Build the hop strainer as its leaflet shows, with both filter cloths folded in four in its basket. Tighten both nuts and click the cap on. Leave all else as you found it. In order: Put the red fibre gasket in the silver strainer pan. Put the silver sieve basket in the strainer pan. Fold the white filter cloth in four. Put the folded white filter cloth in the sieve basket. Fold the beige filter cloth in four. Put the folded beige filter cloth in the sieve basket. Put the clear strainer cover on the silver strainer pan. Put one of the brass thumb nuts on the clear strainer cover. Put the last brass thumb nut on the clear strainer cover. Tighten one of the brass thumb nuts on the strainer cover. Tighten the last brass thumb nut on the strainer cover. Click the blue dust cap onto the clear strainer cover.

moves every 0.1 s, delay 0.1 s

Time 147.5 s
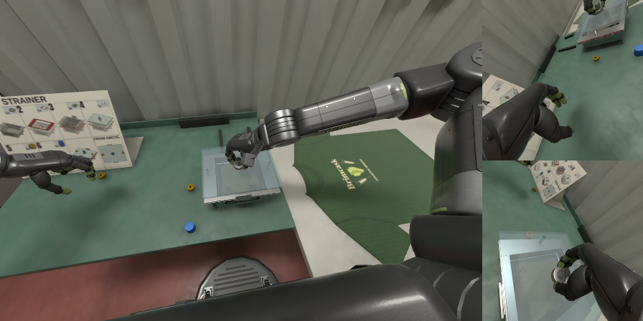C551 R500603335497600502421497561027t514525624i524567625m506567625r490543556l478542551e594527313 L384598312500600500441500419045t515483624i524423625m506423625r490460566l479461560e365548217 E491549

R501498499
hold
hold
Ri498487496m500488495
R501497500500499500500t503528491i498486496m500487495
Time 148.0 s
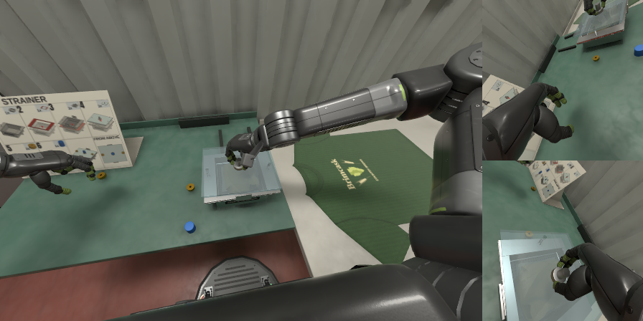C551 R500603335497600502421497562027t515524624i524567625m506567625r490543556l478542551e594527313 L384598312500600500441500419045t515483624i524423625m506423625r490460566l479461560e365548217 E491549

hold
R501497500500498500500
R501498499
R501499499
R501500499e498501501
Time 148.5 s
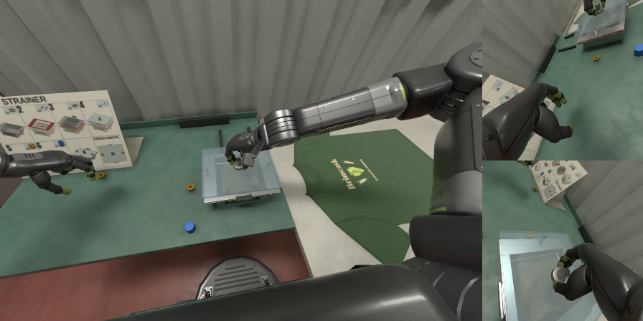C551 R500604335497600502420497560027t515525624i524567625m507567626r490543556l478542551e594527313 L384598312500600500441500419045t515483624i524423625m506423625r490460566l479461560e365548217 E491549

R501501499e498501501
R501502499e499501501
R502503499e498503501
R501503499e499503501
R501504499t503526491i498486495e500502501
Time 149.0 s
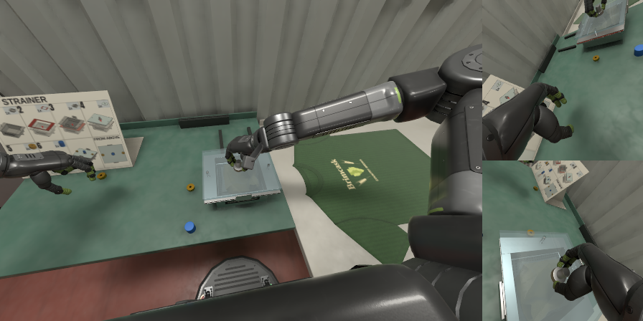C550 R500606335497600502420497560027t515525624i524567625m507567626r490543556l478542551e594528314 L384598312500600500441500419045t515483624i524423625m506423625r490460566l479461560e365548217 E491549

R501504499e498505502
R501503499e499502501
R501503499t503528490i498485495e500503501
R502505499t503529490m499486494e500504501
R501503499t503530489i498484495m499485494e501504501
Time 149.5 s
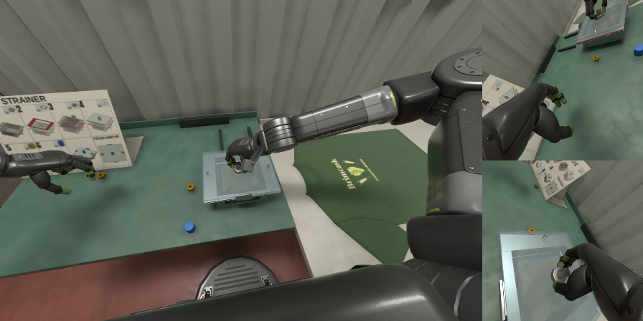C551 R500609335497600502420497560027t515525624i524567625m507567625r490543556l478542551e594530315 L384598312500600500441500419045t515483624i524423625m506423625r490460566l479461560e365548217 E491549

R501504499e498505502
R501502499e499503501
R501500499e500500500
Re499500500
R501497500t503529490
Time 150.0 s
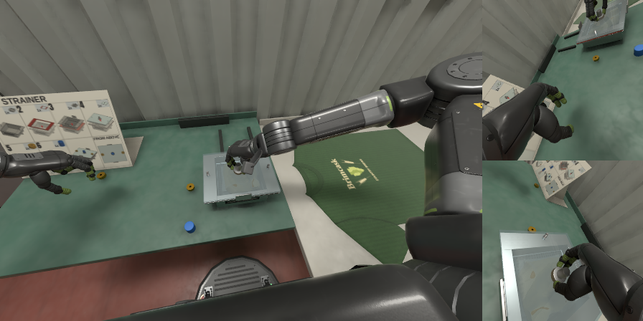C550 R500610335497600502420497560027t515525624i525567625m507567625r490543556l478542551e593532315 L384598312500600500441500419045t515483624i524423625m506423625r490460566l479461560e365548217 E491549

hold
hold
hold
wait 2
R501500499t502518495i498491497m500491496 L497499505500502500500
Rt500503500i500498500m500498500 L492500511501503501500
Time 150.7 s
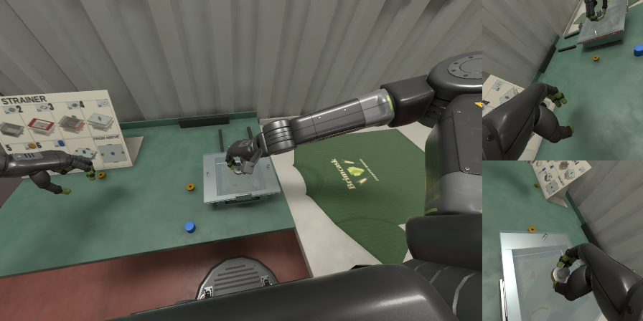C551 R500610335497600502420497560027t515525624i525567625m507567625r490543556l478542551e593531315 L384598312500600500441500419045t515483624i524423625m506423625r490460566l479461560e365548217 E491549

Rt500499500i500501500m500501500 L488501517501504501500
Rt500499500i500501500m500501500 L487501519501505502500
Rt500499500i500502500m500502500 L484501523502506502500
R502499499t500498500i500502500m500502500 L480502527502507502500
R501492499t500493500i500507500m500507500r500498502l500499502 L478504530502508502500
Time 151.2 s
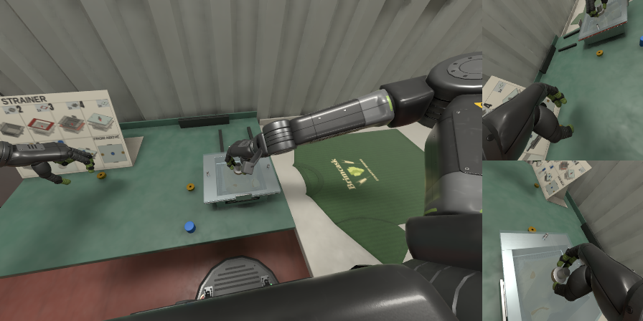C551 R500610335497600502420497560032t514523624i525569625m507570626r490543556l478542551e593532315 L377599321498600502435501424045t515483624i524423625m506423625r490460566l479461560e364555226 E491549

R501484500t501492500i499508500m500510499r500499504l500499503 L477505531502508502500
R500473500t501495500i499506500m500508499r500498507l501497504 L478509530502508503500
R497467499m500503500l501499505 L479512528502507503500
R484463497m500499500r500500504 L483517524501506502500
R469464495r500500502l500500503e471472504 L486521519501505502500
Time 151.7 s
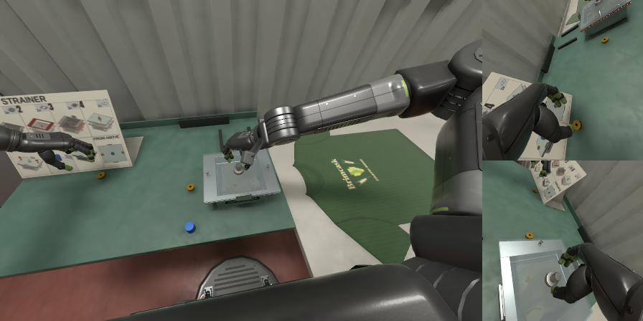C551 R499600334497600502420497560047t515516624i524577625m507579625r490541563l479539556e594526313 L366604336496600506425501433045t515483624i524423625m506423625r490460566l479461560e368566245 E491549

R450475493500499499500t500501500r500500502 L490526514
R436487492l500500502 L492528510501502501500
R430501490499499499500r500500502l500500502e427499518 L495527506501501501500
R432511491499499499500r500499501e428505514 L498521503
R445530492e437518512 L501515501
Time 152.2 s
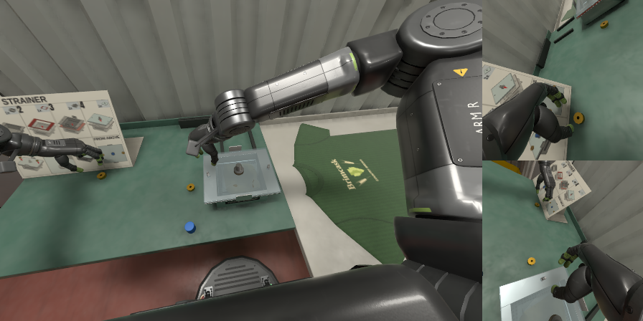C551 R472593331499600501419499559046t515516624i524577625m507578625r490541565l478539559e571518319 L361617342495600507422500437045t515483624i524423625m506423625r490460566l479461560e373571256 E491549

R459547493e449534512 L502512499
R475557495e464542511 L502508499
R485555497500500501500e474541508
R494544499e484532505
R499532499
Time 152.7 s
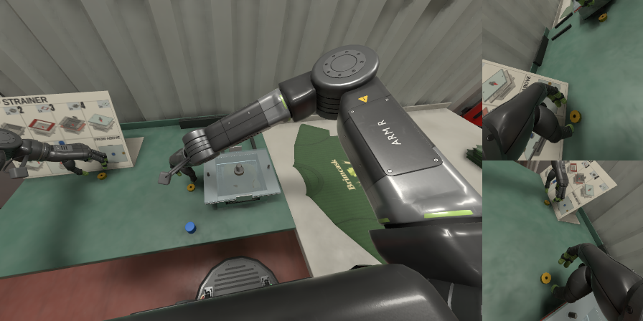C550 R455614329500600500419500559046t515516624i524577625m507578625r490540566l478539560e548532324 L362623343494600507422500437045t515483624i524423625m506423625r490460566l479461560e374573256 E491549

R501516499
hold
hold
hold
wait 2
R501506500e498512501 L501505499
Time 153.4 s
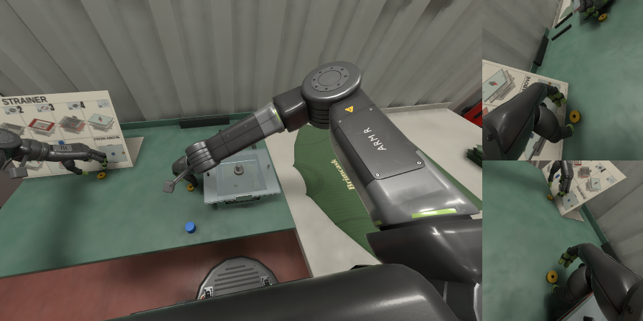C550 R455623329499600500419499559046t515516624i524577625m507578625r490540566l478539560e546539325 L362622342494600507422500437045t515483624i524423625m506423625r490460566l479461560e374573256 E491549

R500513500500500499500e499522502 L501513498
R500518499e500525502 L502518498
R500516499e498520501 L502517499
R501515499e497514500 L501515499
R501513499e497510500 L501512498
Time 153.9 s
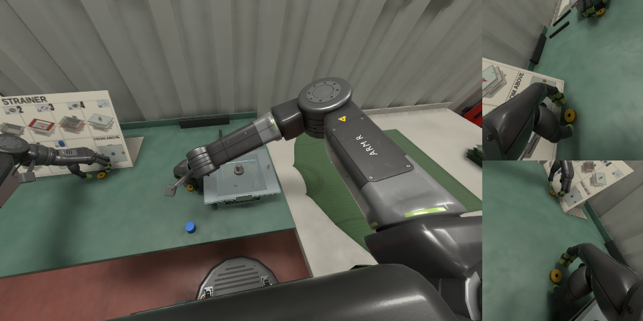C551 R454628329500600500419500559046t515516624i524577625m507578625r490540566l478539560e546547325 L362628342495600507422500437045t515483624i524423625m506423625r490460566l479461560e375575256 E491549

R501507499 L501506499500500500500
R501503499
hold
Rt500503500i500497500m500497500 Lt500497500i500503500m500502500
Rt500505500i500495500m500495500 Lt500495500i500505500m500504500
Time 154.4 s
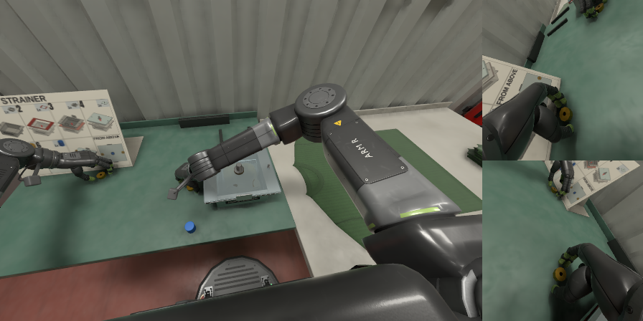C551 R454632329500600500419500559046t515516624i524577625m507578625r490540566l478539560e545549325 L362632342495600507422500437045t515483624i524423625m506423625r490460566l479461560e375576257 E491549

Ri500495500 Lt500495500i500505500m500504500
Rt500504500i500495500m500495500 Lt500496500i500505500m500504500
Rt500504500i500495500m500495500 Lt500496500i500505500m500504500
Rt500504500i500495500m500495500 Li500505500m500504500
Rt500504500i500495500m500495500 Lt500497500i500505500m500504500
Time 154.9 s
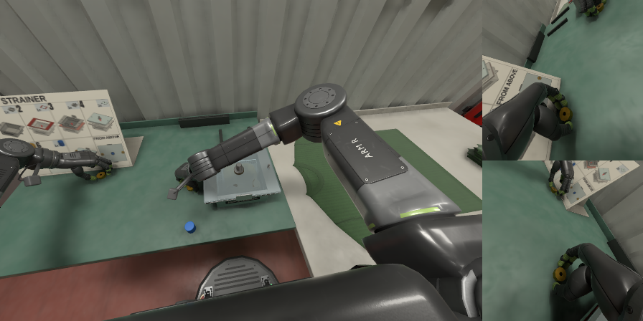C551 R454632329500600500419500559033t515522624i524570625m507571625r490540566l478539560e545549325 L362632342495600507422500437033t515478624i524430625m506428625r490460566l479461560e375576257 E491549

Rt499504500i500495500m500495500 Lt500497500i500505500m500504500
Rt499504500i500494500m500495500 Lt500497500i500505500m500504500
Rt500502500i500494500m500495500 Lt500496500i500501500m500504500
Rt500504499i499498499m500499499 Lt500501500m500504500
Rt501510497i499497498m500497498r500501498l501500498 Lm500504500
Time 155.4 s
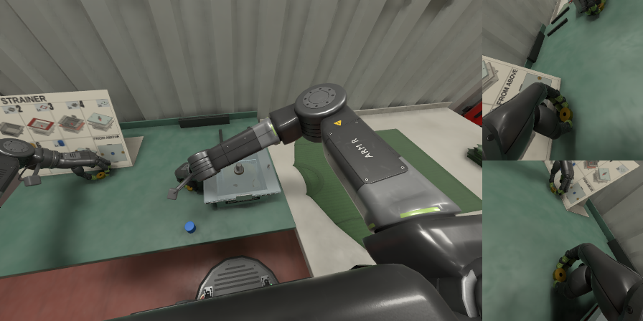C551 R454632329500600500419500559024t515525625i524564626m507565626r490540566l478539560e545549325 L362632342495600507422500437025t515475624i524435626m506434625r490460566l479461560e375576257 E491549

Rt502516496i499495498m499495498r500500497 Lm500505500
Rm499494498l501500497 Lt500493499i500504499m500500499l500500499
Ri499492498m499493497r500500497l501500497 Lt501488498i499505499m500501499r500500497l501500497
Rr500500497 Lt500490498i500504499m500499499
Rr500500497l500500498 Lm500502499r500500497
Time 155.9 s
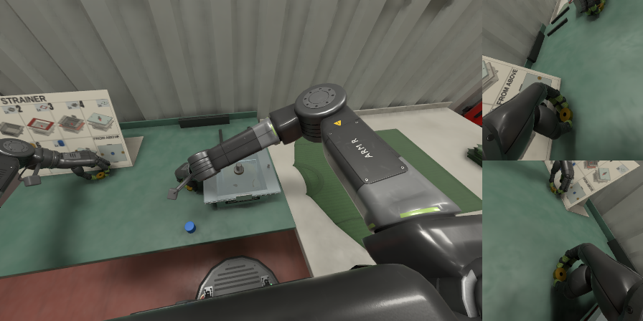C551 R454632329500600500419500559022t516528624i524564625m506565625r490540563l479539557e545549325 L362632342495600507422500437023t515474624i524436625m506436625r490460566l479461559e375576257 E491549

Rr500500497l500500498 Lt501491498i499506498m500504499r500500497l501500497
Lt502491498r500500497
Rt500514496m500494498r500501497l500501498 Lr500500497
Lr500500497l500500498
Lt502490498l500500498
